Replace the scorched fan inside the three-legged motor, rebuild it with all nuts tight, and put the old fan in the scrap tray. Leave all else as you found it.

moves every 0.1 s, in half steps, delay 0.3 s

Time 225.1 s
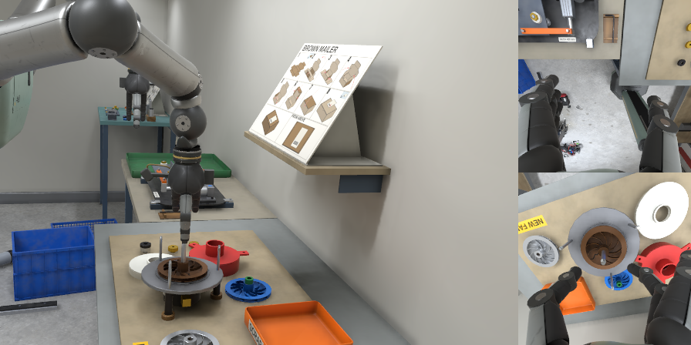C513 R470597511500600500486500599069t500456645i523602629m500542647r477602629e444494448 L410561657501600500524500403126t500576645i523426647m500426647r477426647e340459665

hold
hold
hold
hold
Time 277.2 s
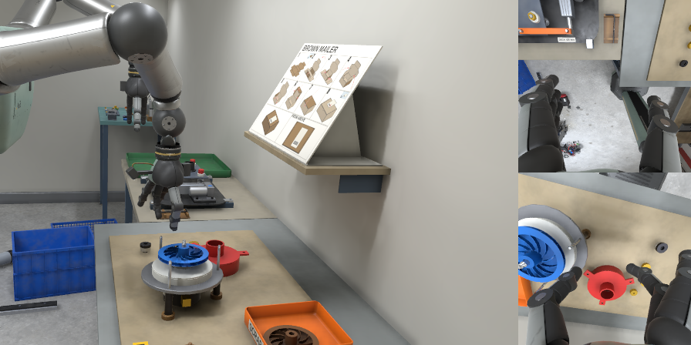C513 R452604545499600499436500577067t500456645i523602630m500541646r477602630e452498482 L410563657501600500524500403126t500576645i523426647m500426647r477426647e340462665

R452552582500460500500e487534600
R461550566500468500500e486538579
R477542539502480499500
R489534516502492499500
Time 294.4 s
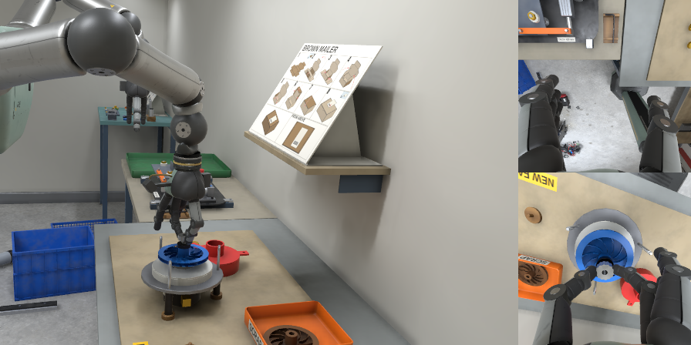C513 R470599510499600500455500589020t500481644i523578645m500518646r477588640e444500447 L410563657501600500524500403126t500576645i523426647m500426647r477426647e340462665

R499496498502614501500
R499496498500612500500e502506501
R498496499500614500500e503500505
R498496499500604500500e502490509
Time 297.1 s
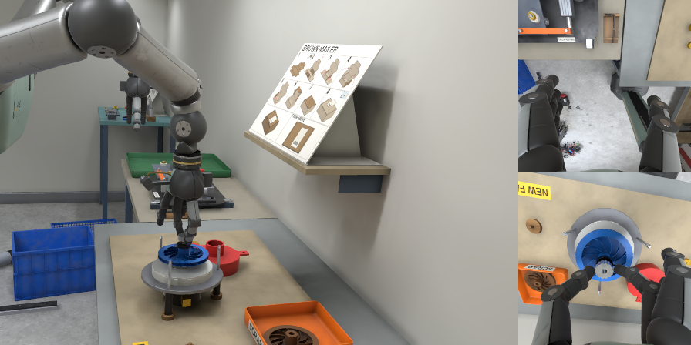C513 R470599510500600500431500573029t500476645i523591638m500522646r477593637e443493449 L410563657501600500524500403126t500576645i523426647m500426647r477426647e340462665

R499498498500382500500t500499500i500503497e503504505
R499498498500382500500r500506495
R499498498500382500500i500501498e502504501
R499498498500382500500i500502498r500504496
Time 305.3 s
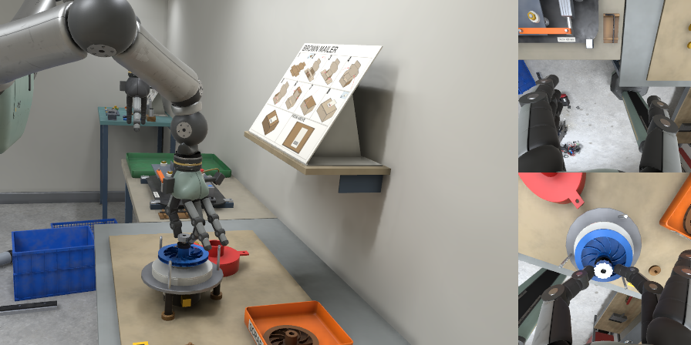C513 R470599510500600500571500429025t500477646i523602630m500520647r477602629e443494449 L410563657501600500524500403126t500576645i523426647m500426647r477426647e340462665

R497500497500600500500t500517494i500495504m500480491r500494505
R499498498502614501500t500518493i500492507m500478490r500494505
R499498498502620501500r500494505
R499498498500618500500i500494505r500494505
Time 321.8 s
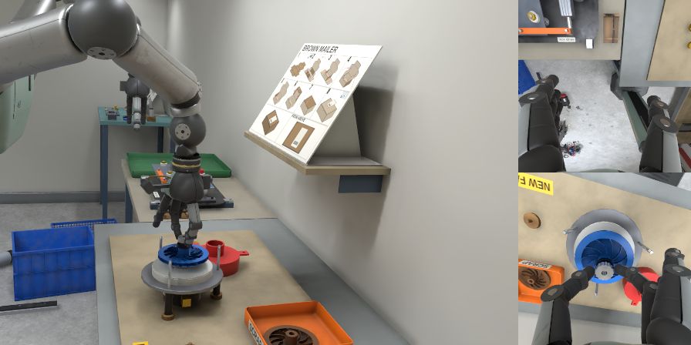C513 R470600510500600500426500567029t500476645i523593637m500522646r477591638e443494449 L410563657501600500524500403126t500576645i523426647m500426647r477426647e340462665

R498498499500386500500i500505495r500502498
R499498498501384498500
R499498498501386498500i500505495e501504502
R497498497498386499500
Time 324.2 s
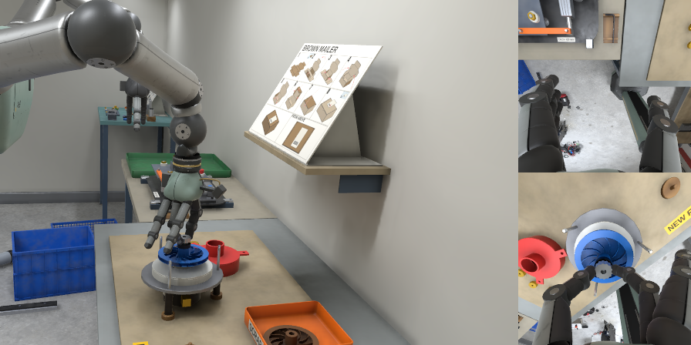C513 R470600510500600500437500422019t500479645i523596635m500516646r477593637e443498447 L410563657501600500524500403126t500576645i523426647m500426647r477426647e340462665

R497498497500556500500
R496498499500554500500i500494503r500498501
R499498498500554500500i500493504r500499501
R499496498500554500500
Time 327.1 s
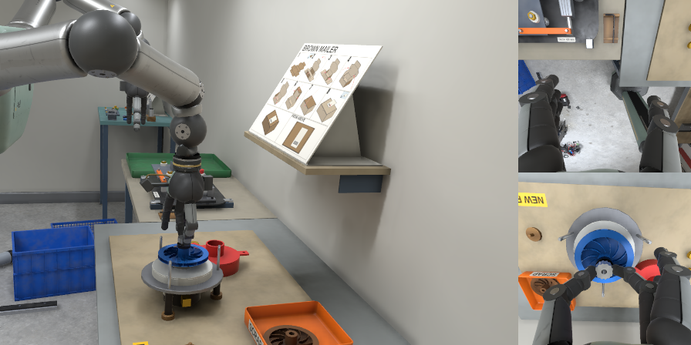C513 R470600510500600500459500591019t500480644i523578645m500517646r477584643e444501447 L410563657501600500524500403126t500576645i523426647m500426647r477426647e340462665

R498496499t500499500m500499500r500501500
R498494499m500500499
Rt500499500r500502499
R498490499m500500499
R498472499t500497500i500504498m500503500r500503498e496480501
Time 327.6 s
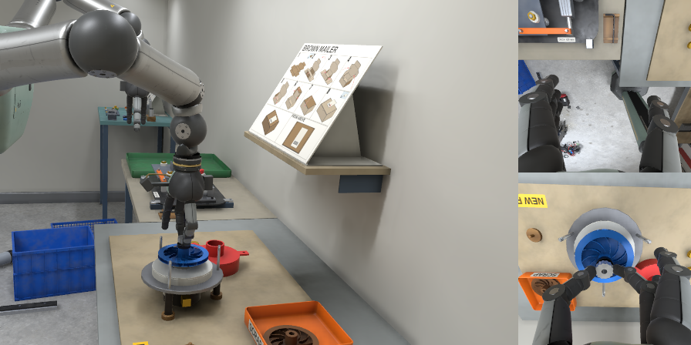C513 R470600510500600500459500591023t500478645i523578645m500519647r477584643e444501447 L410563657501600500524500403126t500576645i523426647m500426647r477426647e340462665

R499458504t500493500i500511494m500508500r500508495e493462509
R505468533500502500500t500490500i500514492m500511500r500507496e506462537
R515492564500504500500t500488500i500513492m500512500r500511492e524480569
R523514588500506500500t500488500i500512491m500511500r500507495
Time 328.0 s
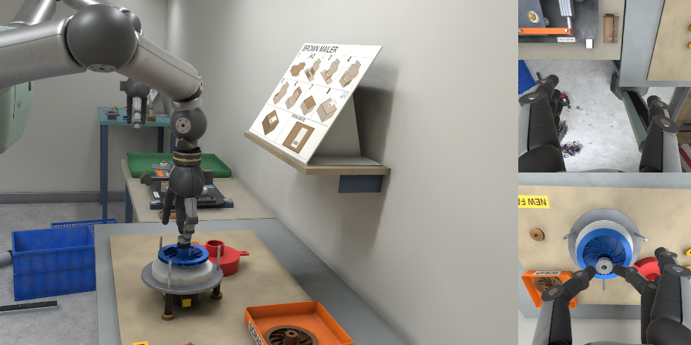C513 R471594511500600500460500592032t500474645i523585642m500524646r477588641e443497447 L410563656501600500524500403126t500576645i523426647m500426647r477426647e340462665

R528530599500506500500t500487500i500510492m500511500r500508494
R528538599500506500500t500487500i500508494m500512500r500507494
R526542599501506498500t500487500m500512500
R524544594501506498500t500490500m500510500r500504496
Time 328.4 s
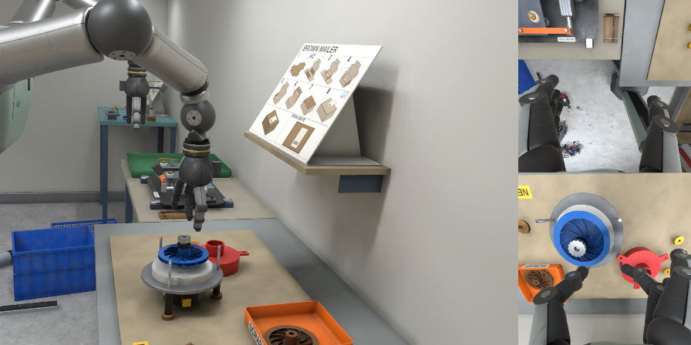C513 R475597528500600500463500593056t500462645i523598633m500536646r477597634e449496465 L410563657501600500524500403126t500576645i523426647m500426647r477426647e340462665

R521544587501504498500
R519544574502504499500
R516542554r500502498
R510536532501502498500
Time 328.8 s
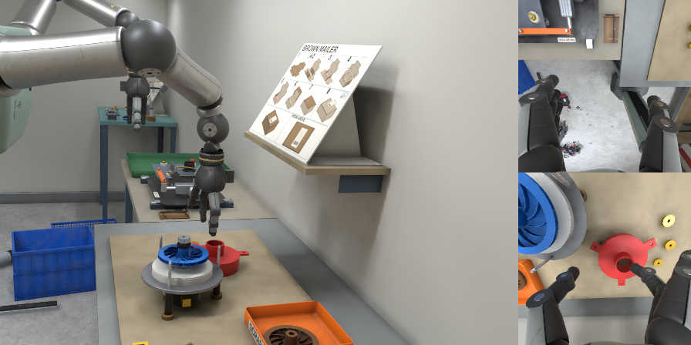C513 R481607550499600499467500595080t500450645i523603629m500548646r477599632e453504488 L410563657501600500524500403126t500576645i523426647m500426647r477426647e339462665

R504528514
R499514502r500503498
Rr500505495
Rr500504496
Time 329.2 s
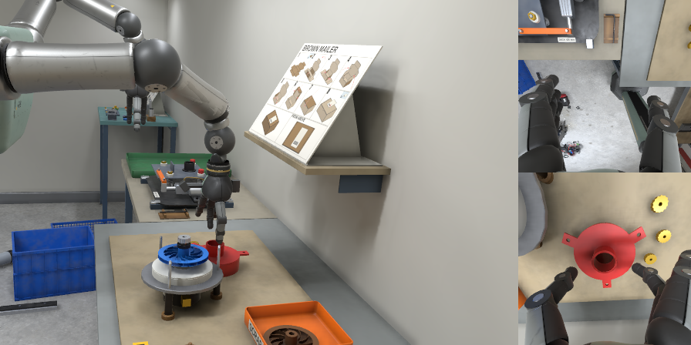C513 R484615559500600500469500595082t500449645i523603629m500549646r477598634e453511498 L410564657501600500524500403126t500576645i523426647m500426647r477426647e339462665

Rr500503497
hold
hold
R501518496t500502500m500498500
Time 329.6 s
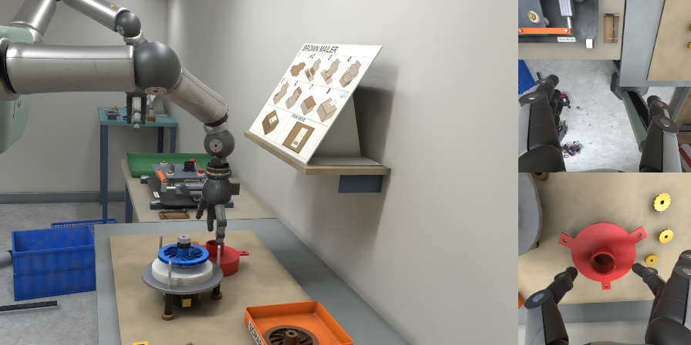C513 R483616559500600500469500595082t500449645i523603629m500549646r477602630e453511498 L410563657501600500524500403126t500576645i523426647m500426647r477426647e339462665

R502536494t500505500m500494500
R500538494t500509500m500491500
R499530498t500511500m500489500
R499520498m500488500
R499510498t500506500m500488500
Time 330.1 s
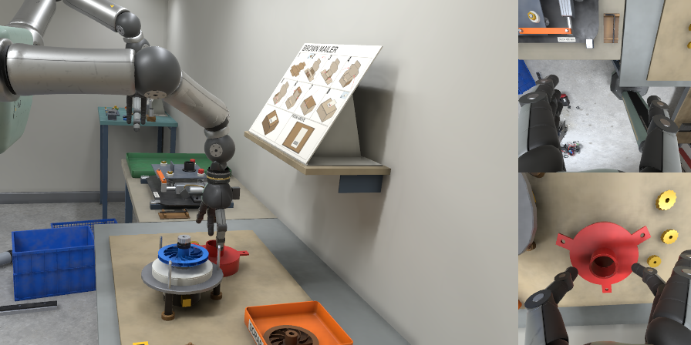C513 R484621558500600500469500595077t500451645i523603629m500546646r477602629e454515499 L410563657501600500524500403126t500576645i523426647m500426647r477426647e340462665

R497504497t500507500m500488500
Rt500509500m500495500
Rt500511500m500499500
Rt500502499m500496499
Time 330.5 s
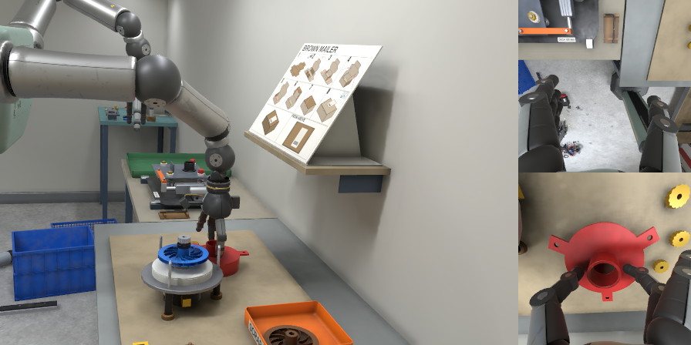C513 R484625558500600500469500595051t500462645i523603629m500530646r477602629e453518499 L410563657501600500524500403126t500576645i523426647m500426647r477426647e339462665

Rt500509498i500498502m500480495r500497503
Rt500518494i500495504m500466487r500494505
Rt500525492i500492506m500461483r500494505
Ri500494505m500463483r500494505
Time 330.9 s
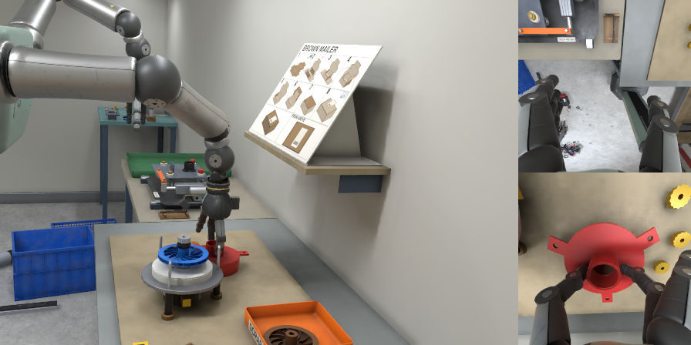C513 R484625558500600500469500595045t500467645i523602629m500529646r477602629e454518499 L410563657501600500524500403126t500576645i523426647m500426647r477426647e340462665

R499496498t500527491i500494505m500461482r500494505
R499486498i500493505r500493505
R497470497i500494504r500493505
R494448490
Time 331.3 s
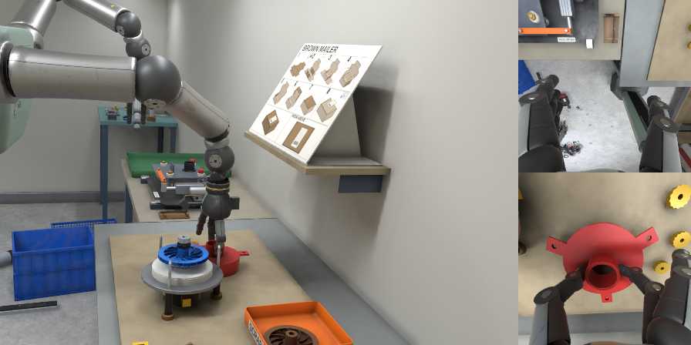C513 R484625558500600500469500595041t500467645i523596635m500526646r477596635e454518499 L410563657501600500524500403126t500576645i523426647m500426647r477426647e339462665

R493424479i500496502r500496503
R488406461i500495503r500498501e499438452
R481396443e494428432
R477398427i500495502r500501499
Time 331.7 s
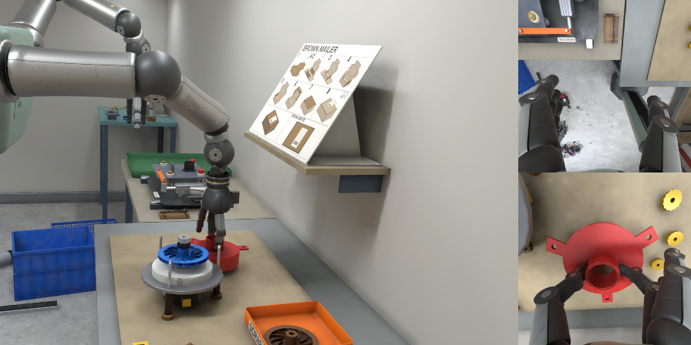C513 R483615557500600500469500595041t500467644i523588640m500526646r477588641e454511495 L410563657501600500524500403126t500576645i523426647m500426647r477426647e339462665

R474402414e481430414
R471412405e471428411
R470424400i500496502e466444407
R468438393e459456401
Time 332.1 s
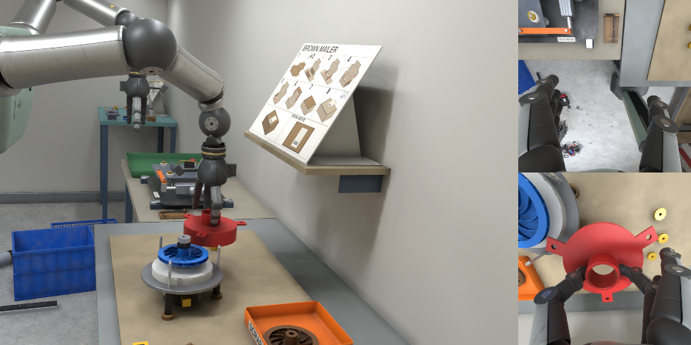C513 R479593542501600500469500595041t500467644i523582643m500526646r477584643e451495477 L410563657501600500524500403126t500576645i523426647m500426647r477426647e339462665

R467456389e452460404
R471504405e465490424
R478548430
R489572464499500502500
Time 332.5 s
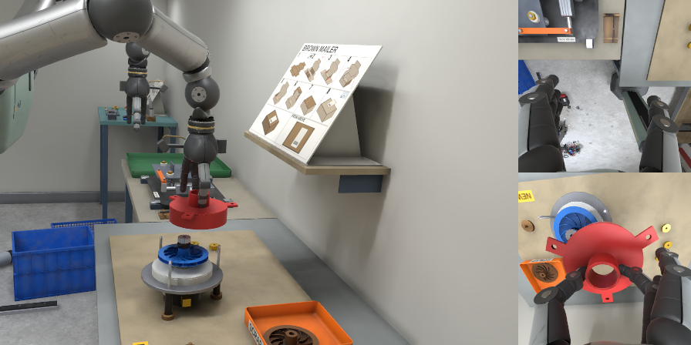C513 R474580522501600500469500595041t500467644i523578645m500526646r477584643e442484455 L410563657501600500524500403126t500576645i523426647m500426647r477426647e339462665

R499572489
R498560499
R498542501
R496522499
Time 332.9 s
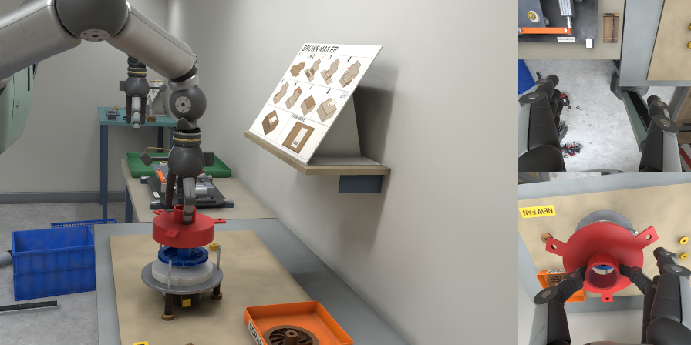C513 R470591510500600500469500595041t500467644i523578645m500526646r477584643e441491448 L410563656501600500524500403126t500576645i523426647m500426647r477426647e340462665

hold
hold
hold
hold
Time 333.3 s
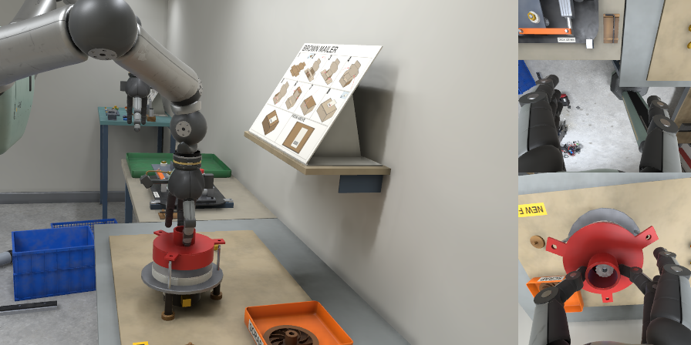C513 R470599510500600500469500595041t500467644i523578645m500526646r477584643e443495448 L410563657501600500524500403126t500576645i523426647m500426647r477426647e339462665

hold
hold
R498498499
R499498502500504500500
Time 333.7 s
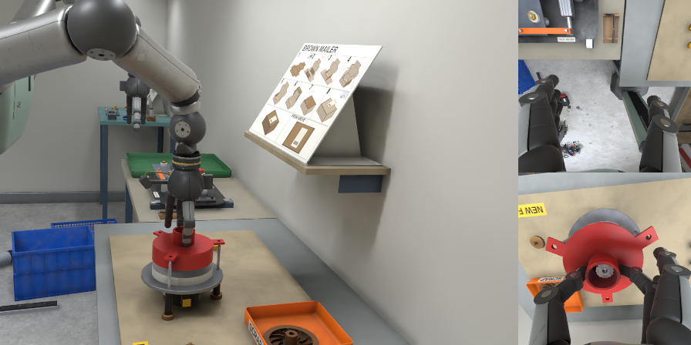C513 R470599510500600500469500595041t500467644i523578645m500526646r477584643e443495448 L410563657501600500524500403126t500576645i523426647m500426647r477426647e340462665

R501502502
R499506502
R498508499
R498510499
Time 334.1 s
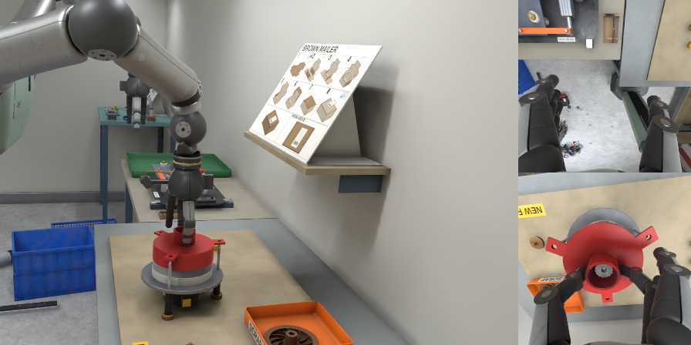C513 R471600511500600500471500596041t500467644i523578645m500526646r477584643e443495449 L410563657501600500524500403126t500576645i523426647m500426647r477426647e339462665

R497510497
R499508498
R499508498
R498506499
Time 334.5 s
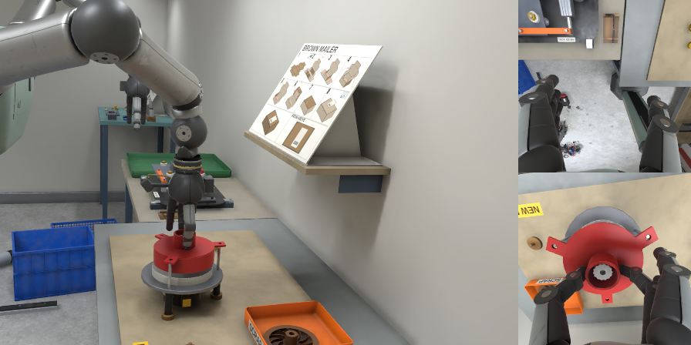C513 R470602511500600500471500596041t500467644i523578645m500526646r477584643e444496450 L410563657501600500524500403126t500576645i523426647m500426647r477426647e340462665

R498502499
hold
hold
Rt500514497m500479494r500503499
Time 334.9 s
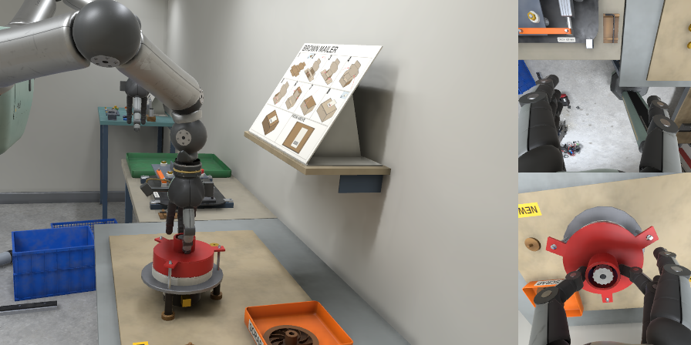C513 R470603511500600500471500596041t500467644i523578645m500526646r477584643e444497450 L410563657501600500524500403126t500576645i523426647m500426647r477426647e340462665

Rt500499500m500499500r500501500
R499496498m500501500
Rr500498501
R498496499t500500499
R498492499t500499500i500502499m500500499r500499501
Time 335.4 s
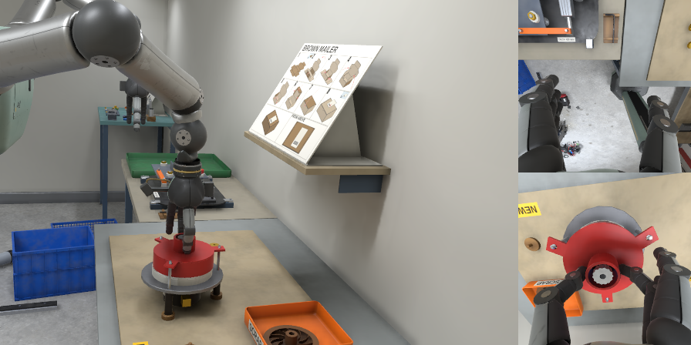C513 R470603511500600500471500596045t500466645i523578645m500528647r477585643e444497450 L410563657501600500524500403126t500576645i523426647m500426647r477426647e340462665

R498482499t500495500i500506497m500505500r500504498
R496472499t500491500i500514492m500512500r500512492
R497458497i500516491r500512491
R495454505500496500500t500496500i500515490m500506500r500508494
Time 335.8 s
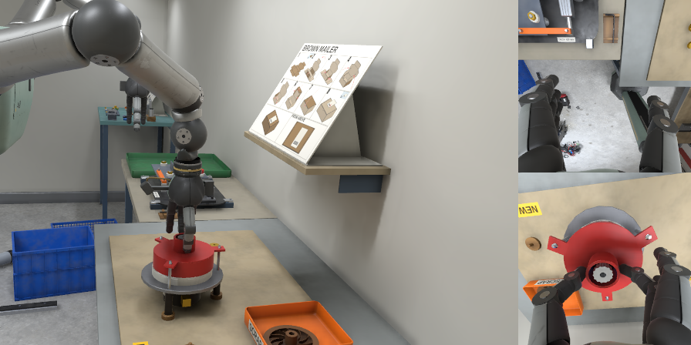C513 R471601511500600500471500596051t500463645i523581644m500531646r477586642e444496449 L410563657501600500524500403126t500576645i523426647m500426647r477426647e340462665

R488462536500478500500i500511492r500510492
R481480574500456500500t500501500i500505496r500510492
R476506601498438499500i500506494e530488592
R472530615498430499500i500504496e533498611
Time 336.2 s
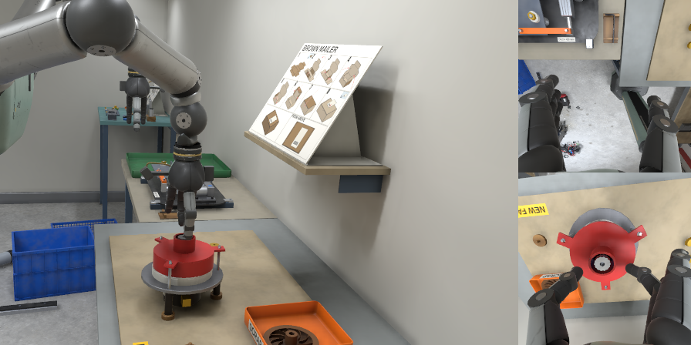C513 R469593514500600500464500593064t500458644i523597634m500539646r477594637e443492450 L410563656501600500524500403126t500576645i523426647m500426647r477426647e340462665

R470546616500428500500r500502498e529512618
R468550614500430500500i500502498e523522619
R470554608500432500500e515528618
R472556606502432501500r500503497e506532618
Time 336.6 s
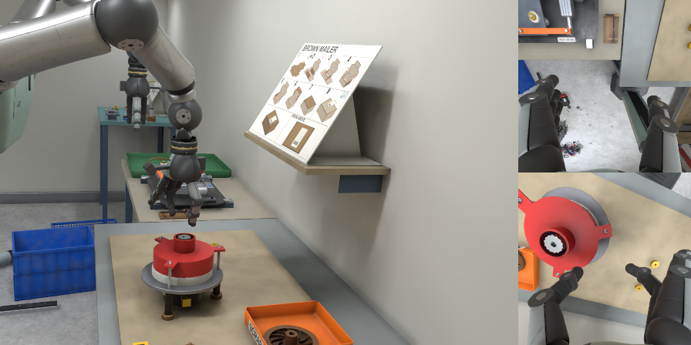C513 R464598538500600500424500565064t500458644i523599632m500539646r477601630e449492473 L410564657501600500524500403126t500576645i523426647m500426647r477426647e340462665

R474560601502436499500i500503498e497536613
R474562601501436498500
R477560583501446498500i500504496
R481556567502456501500
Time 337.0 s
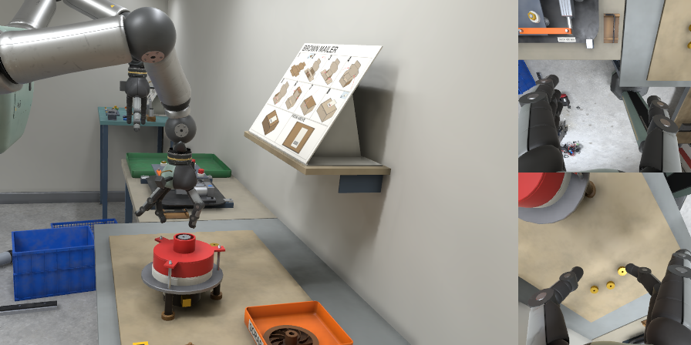C513 R458611562500600500402500519063t500458644i523598633m500539646r477600631e451498499 L410563657501600500524500403126t500576645i523426647m500426647r477426647e340462665

R490544537502474501500
R494534515501488498500
R497518503
hold
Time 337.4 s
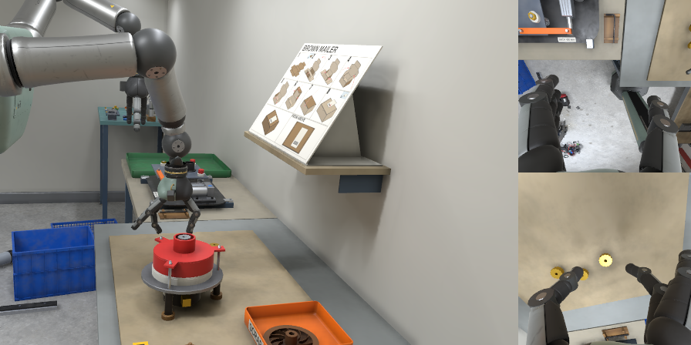C513 R454623577500600500401499486063t500458644i523602629m500539646r477601631e448506516 L410564657501600500524500403126t500576645i523426647m500426647r477426647e340462665

R501498498502500501500
hold
hold
hold
